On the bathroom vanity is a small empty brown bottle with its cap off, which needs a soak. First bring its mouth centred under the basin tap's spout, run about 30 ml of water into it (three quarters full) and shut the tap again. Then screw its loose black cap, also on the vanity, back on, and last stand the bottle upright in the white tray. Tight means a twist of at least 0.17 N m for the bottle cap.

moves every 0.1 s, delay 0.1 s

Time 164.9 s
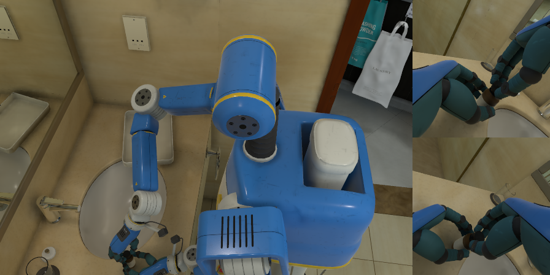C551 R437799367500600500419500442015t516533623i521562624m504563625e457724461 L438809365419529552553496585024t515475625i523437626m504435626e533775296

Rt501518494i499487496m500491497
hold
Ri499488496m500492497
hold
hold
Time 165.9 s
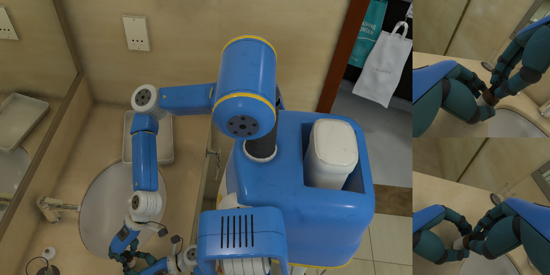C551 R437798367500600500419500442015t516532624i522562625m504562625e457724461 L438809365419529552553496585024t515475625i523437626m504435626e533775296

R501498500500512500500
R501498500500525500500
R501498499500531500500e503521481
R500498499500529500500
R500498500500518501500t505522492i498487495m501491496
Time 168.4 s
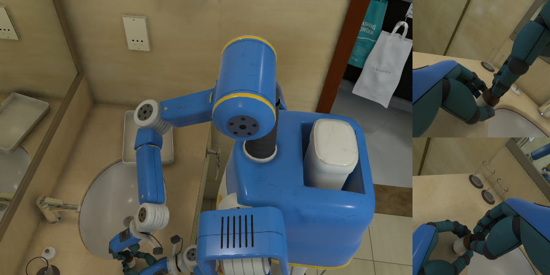C551 R437799366500600500402500483014t513533623i522560624m505563625e458734453 L438809365420529552553496584024t514475624i523436626m504435626e533775296

hold
hold
Rt506525489m500486494
Rt494512494i499488495m500492497
Rt493511495m500495499
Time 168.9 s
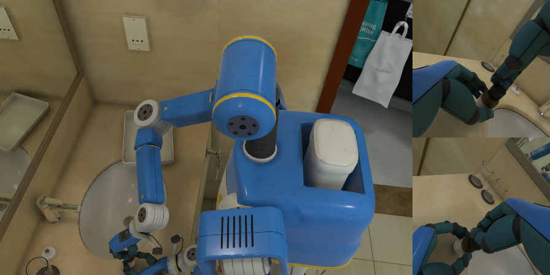C551 R437798366499600500401499483000t526550617i521554622m505554622e458734453 L438809366419529552553496585024t511476624i523439625m504435626e533775296

hold
Rt494512494i500486494m500495498
Ri500485494m500494498
Rt493511495
Rt493510496i499486494m500496499
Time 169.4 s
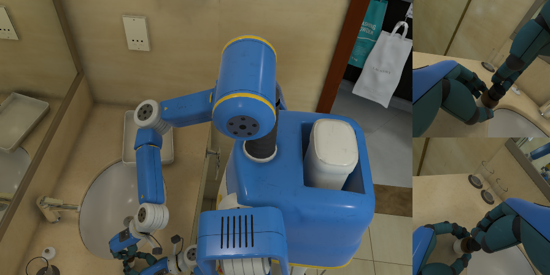C551 R437798366499600500401499483000t526550618i521555624m504553622e458734453 L438809365419529552553496585024t511476624i523439625m504435626e533775296

Rt493509497i499486495
Rt492507498i499488495
Rt492505499i499489496
Rt492503499i499490496m500498499
Rt491500500i499492497m500499500
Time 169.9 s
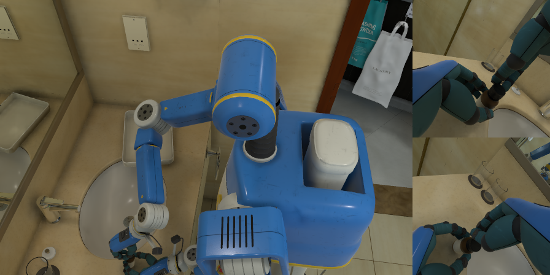C551 R437798366499600500401499483000t526550619i521556625m504552623e458734453 L438809365419529552553496585024t511476624i523439625m504435626e533775296

Rt491498502i500493498m500500501
Rt491497502i500494498
Rt492497502
Rt491495502i500494498
R502500501t491494503i500496499m500500501
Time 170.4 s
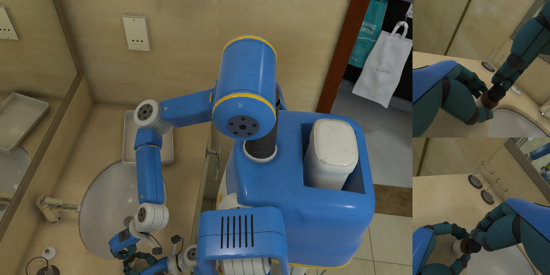C551 R437798366499600500401499483000t525549620i521557625m504553624e458734453 L438809365419529552553496585024t510476624i523439625m504435626e533775296

Rt491493503m500502501
Ri500497499
Rt491489503i500499499m500503500
Rt492490503i500499500
Rt492489503m500502500 Lt511466489i497516494m500513495
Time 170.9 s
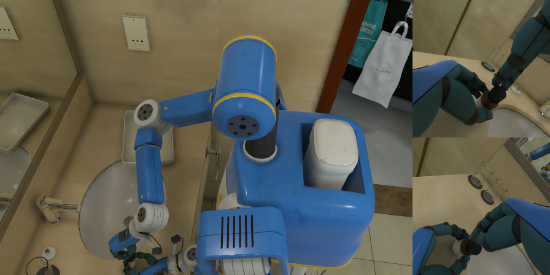C551 R437798366499600500401499483000t522546622i521557626m504555625e458734453 L438809366419529552553496585024t509476624i523440625m504435626e533775296

Rt492489503
Rt492489503
Rt492488502
Rt492488502
Rt492487502 Lt511464489i498516494
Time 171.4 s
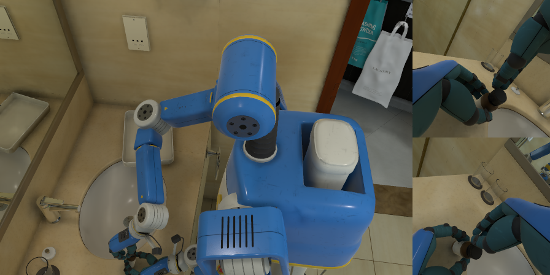C551 R437798366499600500401499483000t517541623i521556626m504556625e458733453 L439809366419529552553497585024t507478625i522442625m504436626e533775296

hold
Rt493488502
Rt494488502 Lt512465489i500514494
Lt512466490i500512494
Rt494489502 Lt512467491i500511495m501510497
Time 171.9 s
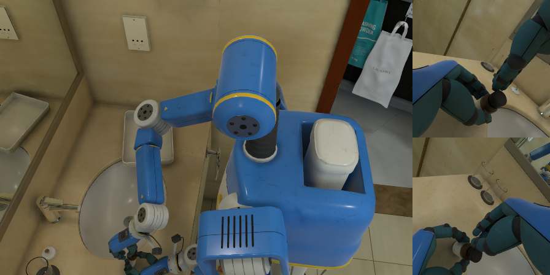C551 R437798366499600500401499483004t515537624i521556626m504556625e458734453 L439809366419529552553497585024t504479624i521444624m504437625e533775296

Lt513467491i499510496
Lt513466491
Rt495492502
Rt496492502
hold
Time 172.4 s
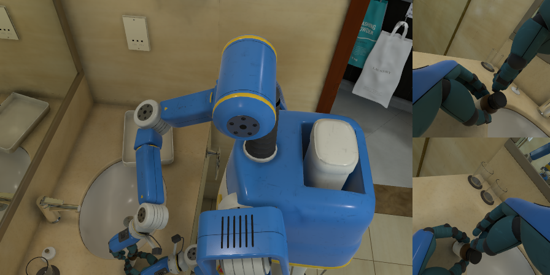C551 R437798366499600500401499483006t514536625i521556626m504556625e458734453 L439809366419529552553497585024t504479624i522445624m505437626e533775296

Rt496492501 Lt514467491i498509496
Rt496493501
Lt514468492
hold
Rt497493500
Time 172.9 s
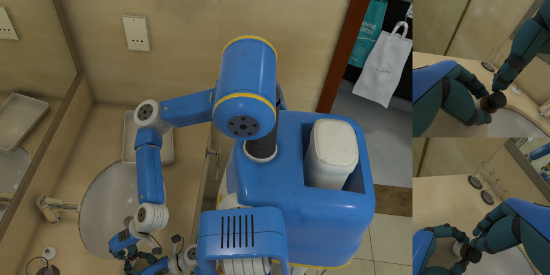C551 R437798366499600500401499483005t514536625i521556626m504556625e458733453 L439809366419529552553497585024t504480624i521444624m505437626e533775296

hold
hold
hold
Lt514467491
hold
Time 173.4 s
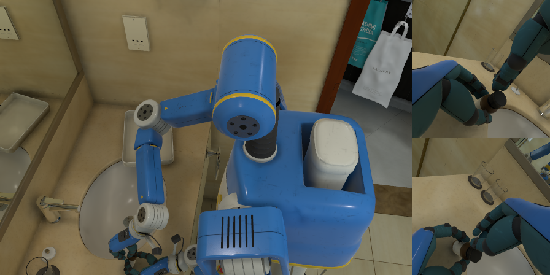C551 R437798366499600500401499483004t515537624i521556626m504556625e458734453 L439809366419529552553497585024t505480625i521444624m505437626e533775296

hold
hold
hold
hold
Rt495492502
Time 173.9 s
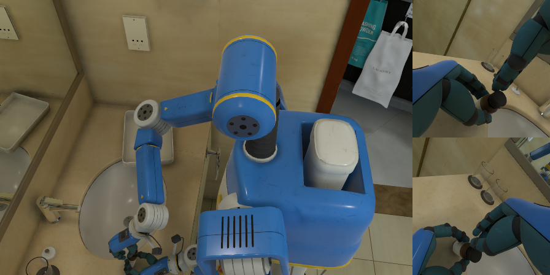C551 R437798366499600500401499483004t515537624i521556626m504556625e458734453 L439809366419529552553497585024t505480625i521444624m505437626e533775296

hold
Lt515466491m499510496
hold
Rt495493501
hold
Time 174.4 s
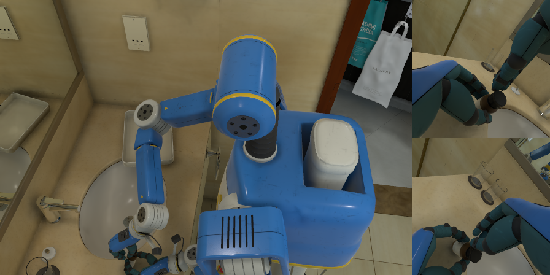C551 R437798366499600500401499483004t515537625i521556626m504556625e458733453 L439809366419529552553497585024t505480625i521444624m504437626e533775296

hold
hold
hold
hold
hold
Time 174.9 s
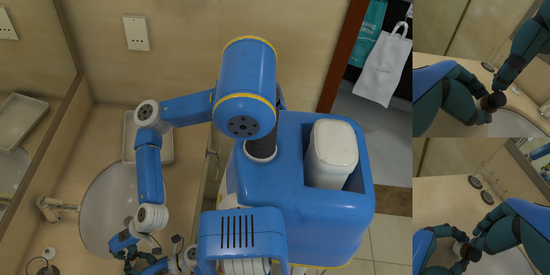C551 R437798366499600500401499483004t515538624i521556626m504556625e458733453 L439809366419529552553497585024t505480625i521444624m504437626e533775296

hold
R502498500
R501494498
R501491498501497500500t495492501
Rt495493501
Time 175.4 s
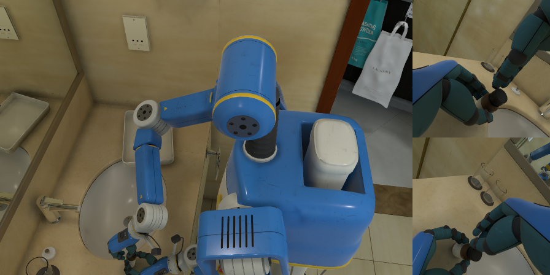C551 R436796365499600500401499483006t515536625i521556626m504556625e458733452 L438809366419529551553497585025t508480625i521443624m504437625e533775296

R502497501
Lt507467490i500515494
Rt499500500 L501499501500500500500t502468490i500519493
Rt500502500 Lm501510496
Rt501504500 Lt504467489i498518493
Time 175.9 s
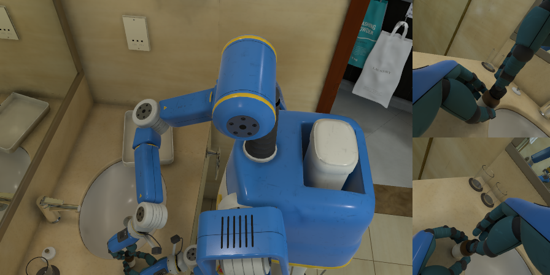C551 R437795365499600501402500481011t511530626i521556626m504556625e457732452 L438809365419529551553497585024t513477625i522439626m503437626e533775296

Rt503506499 Lm501511496
Rt504506499 Lt505468490
Rt504506498
Rt503504499 L501498500
hold
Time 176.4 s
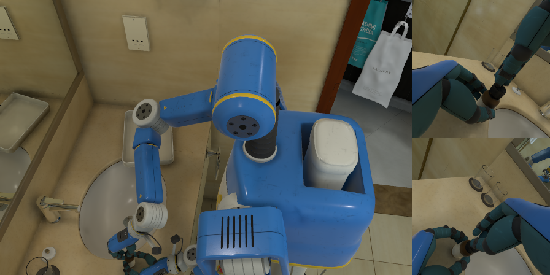C551 R437796365500600501402500481004t515538624i521556626m504556625e457732452 L438809365419529551553496585024t513477625i521439626m504437626e533775296

Rt500499500 Li499517494
Rt500499500
hold
Rt499499500
Lt504470491m501510496
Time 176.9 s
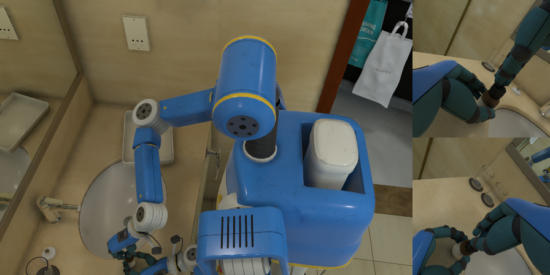C551 R437796365499600501402500481004t516538624i521556626m504556625e457732452 L438809365419529551553496585024t513477625i521438626m504437626e533775296

hold
Li499517494
hold
hold
hold
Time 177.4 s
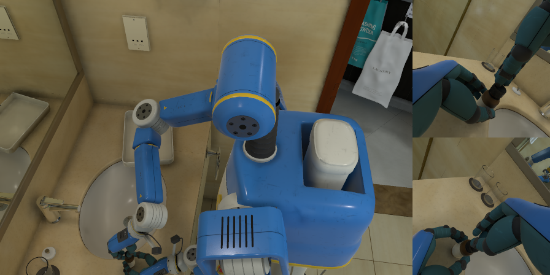C551 R437796365499600501402500481004t515537624i521556626m504556625e457732452 L438809365419529551553496585024t513477625i521438626m504437626e533775296

hold
hold
hold
hold
R501493500499495500500t500492500i500509499m500508500
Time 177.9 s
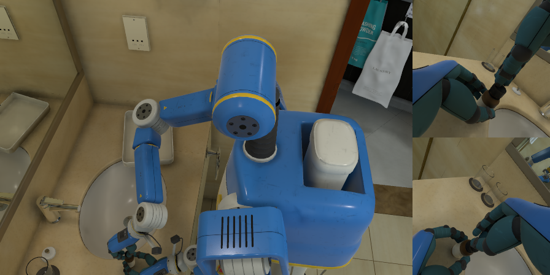C551 R437796365499600501402500481004t515537624i521556626m504556625e457732452 L438809365419529551553496585024t513477625i521438626m504437626e533775296

R501487501499490500500
R501487506500483500500i500507500
R503491510500479500500
R502494509500477500500
R501497504500478500500e499482517
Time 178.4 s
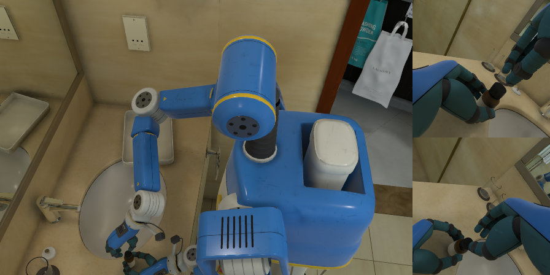C551 R437791367499600500410500456020t515530624i521564625m504564625e457727459 L438809365419529551553496585024t513477625i521438626m504437626e533775296

R501498501500486499500
hold
R501499500500499500500
hold
hold
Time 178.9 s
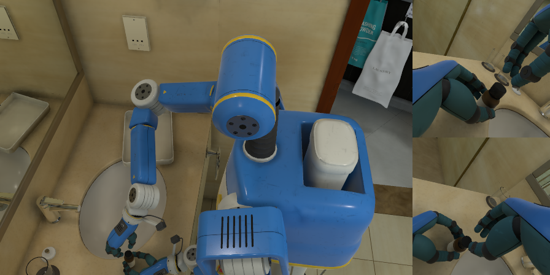C551 R437791368500600500419500441020t515529624i521564626m504564625e456722464 L438809365419529551553496585024t513477625i521438626m504437626e533775296

hold
hold
Rt500497501i501504501m500501501
Rt500487503i501515503m500509502
Rt500473502i502526502m501524503
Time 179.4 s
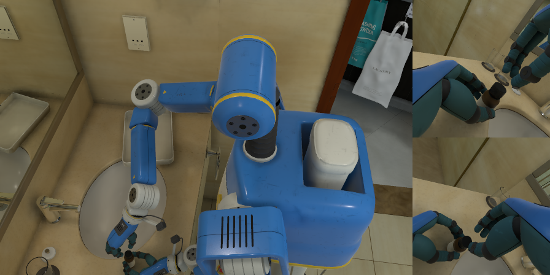C551 R437791368500600500419500441021t515529624i521565626m504565625e457722464 L438809365419529551553496585024t513477625i521438626m504437626e533775296

Rt500465499i502534498m502534501
Rt500470496i502526496m502532498
Ri501516496m502520497
hold
hold
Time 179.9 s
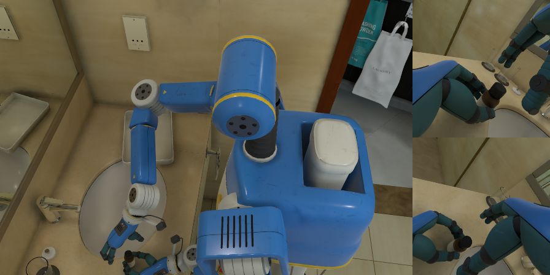C551 R437791368500600500419500441096t515490624i524603625m506603626e457722464 L438809365419529551553496585024t513477625i521438626m504437626e533775296

Ri500501500
hold
hold
hold
hold
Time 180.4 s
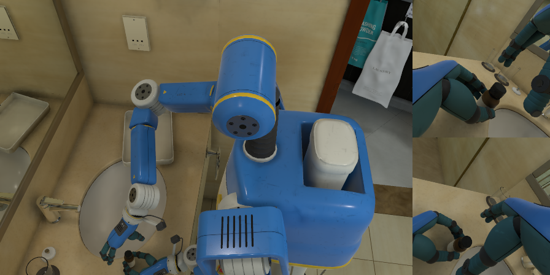C551 R437791368500600500419500441096t515487623i524606624m507606625e457722464 L438809365419529551553496585024t513477625i521438626m504437626e533775296

hold
hold
hold
hold
L500497500500500496500
